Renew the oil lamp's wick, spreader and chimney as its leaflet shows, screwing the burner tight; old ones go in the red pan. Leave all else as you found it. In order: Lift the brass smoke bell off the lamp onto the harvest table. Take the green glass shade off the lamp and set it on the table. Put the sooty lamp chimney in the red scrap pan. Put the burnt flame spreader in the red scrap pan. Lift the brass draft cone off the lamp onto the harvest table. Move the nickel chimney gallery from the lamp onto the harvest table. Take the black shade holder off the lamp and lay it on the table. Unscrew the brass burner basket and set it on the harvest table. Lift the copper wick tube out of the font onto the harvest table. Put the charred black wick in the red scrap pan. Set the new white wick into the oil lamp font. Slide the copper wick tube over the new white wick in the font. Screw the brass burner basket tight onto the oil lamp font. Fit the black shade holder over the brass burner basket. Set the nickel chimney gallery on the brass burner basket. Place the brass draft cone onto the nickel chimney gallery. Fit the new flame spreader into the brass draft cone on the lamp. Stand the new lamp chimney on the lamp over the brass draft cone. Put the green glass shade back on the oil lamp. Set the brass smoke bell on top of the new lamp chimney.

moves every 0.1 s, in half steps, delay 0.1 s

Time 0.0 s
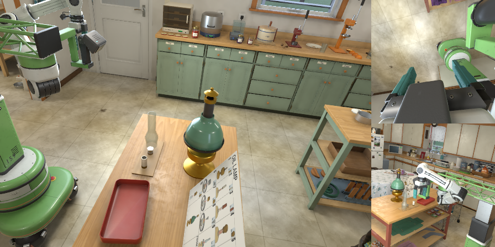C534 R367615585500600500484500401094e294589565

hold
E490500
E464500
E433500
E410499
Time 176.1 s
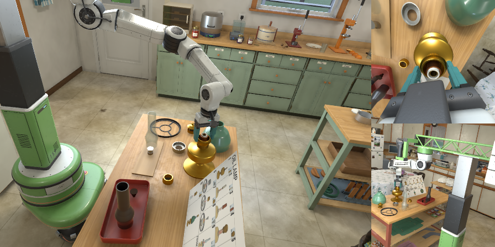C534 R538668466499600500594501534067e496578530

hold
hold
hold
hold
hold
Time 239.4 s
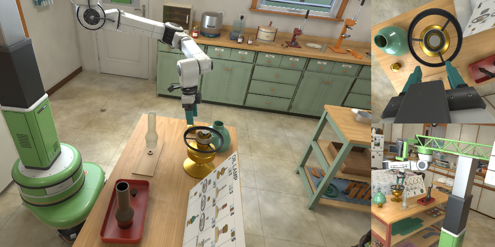C534 R518649477516599495473500404062e491579560

R397500554505514512500e477502560
R398502554504514511500e475502555
R398506554505512513500e474504552
R398508553505512513500e474506548
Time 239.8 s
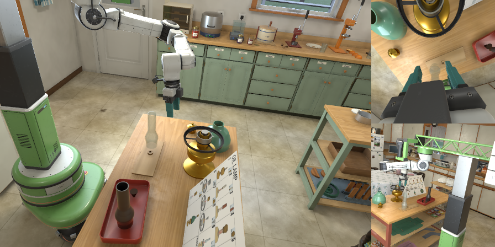C534 R499649487510599496464500407062e487580570

R404514551504512511500e473510542
R414520544505510509500e476512535
R438524530503508508500
R465526516502506505500
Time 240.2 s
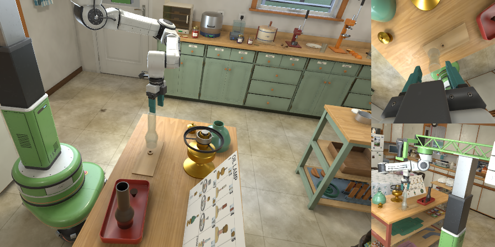C534 R479652497502600499457500410062e482581579

R485516508
R495504502501500503500
R500500500
hold
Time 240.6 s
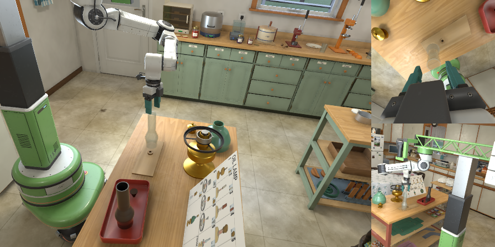C534 R476655499500600500456500410062e480584581

R500502500
R495512502
R492526503
R493542501
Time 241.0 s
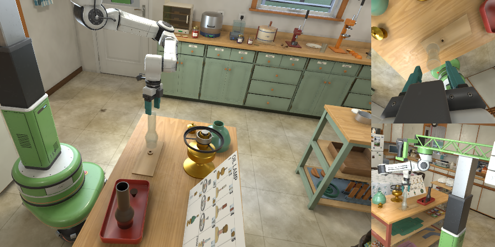C534 R476657499500600500456500410062e480584581

R497552501
R500548500
R500538500
R500520500500502500500e502502496
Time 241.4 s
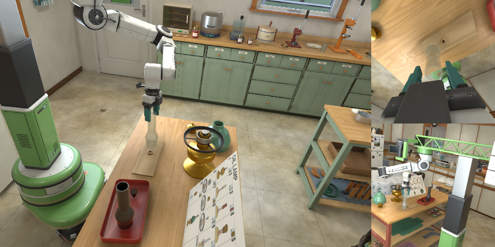C534 R475667499500600500456500410062e478590580

R499506502e504496497
hold
R500498500500500500475
hold
hold
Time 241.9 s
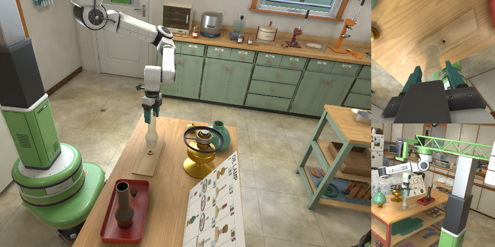C534 R475669499500600500455500411062e478591580

hold
R498500499
hold
hold
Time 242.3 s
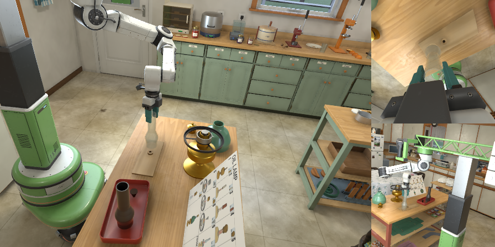C534 R475669499500600500455500411042e478591580

hold
hold
R500500500500500500494
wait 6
R500484500
R500464500
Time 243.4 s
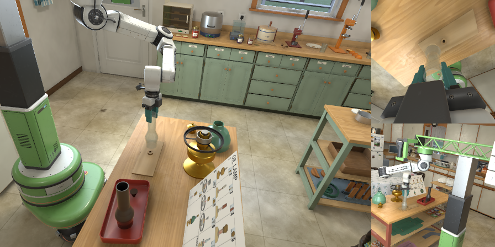C534 R475669499500600500455500411041e478591580

R503436499
R504412495
R516402490e520444496
R528402485e523440489
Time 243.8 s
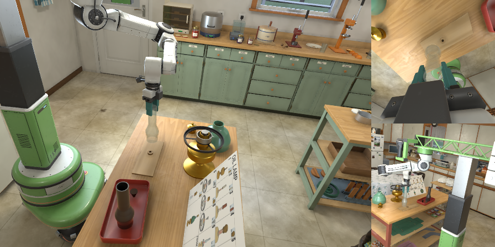C534 R476656499500600500455500411041e480585581

R542408478e524444483
R553414473e524452474
R561420466e526452466
R567426464e525456463
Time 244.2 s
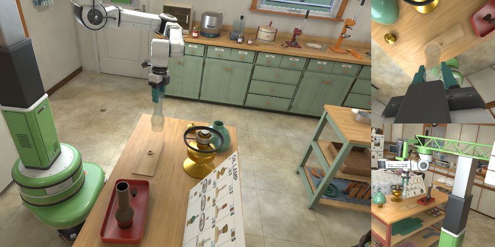C534 R485636495500600500455500411041e485573577

R572434462e523462462
R575438461e522462460
R578442458e523466449
R581446457e523468449
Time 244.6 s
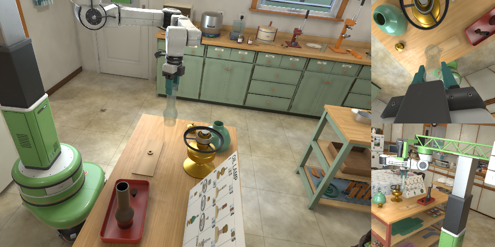C534 R500622487499600500455500411041e490564568

R581450457
R582452456
R585456455
R586464456e516472427
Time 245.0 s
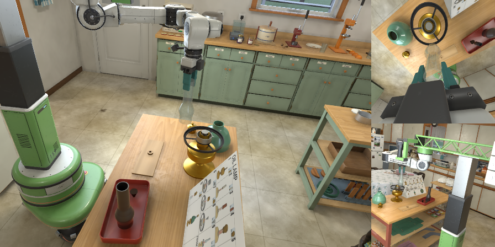C534 R518611477499600500455500411041e495558556

R581486457
R572510462
R545540476
R520560492
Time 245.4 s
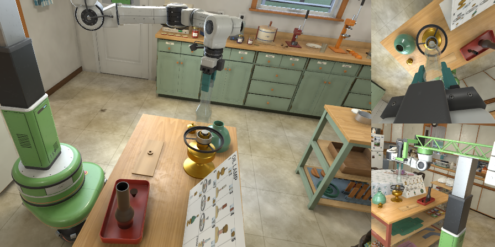C534 R535607468499600500455499411041e497555541

R504558500
R500540500e501518498
R500520500e500506500
hold
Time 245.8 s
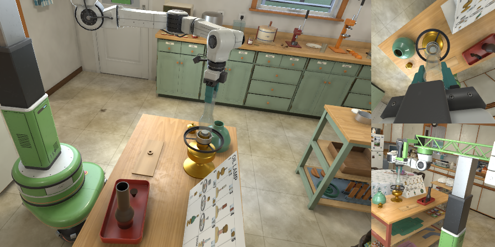C534 R538618467500600500455500411041e498561539

R499500502
hold
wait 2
R498500499
R498504499
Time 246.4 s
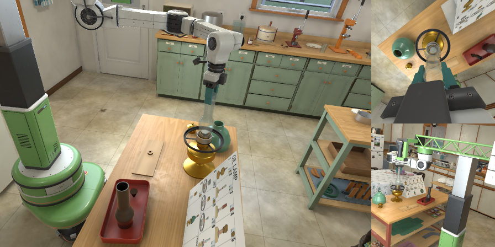C534 R538619467500600500455500411041e498562539

R499508502
R499510502500498500500
R500510500
R498510499
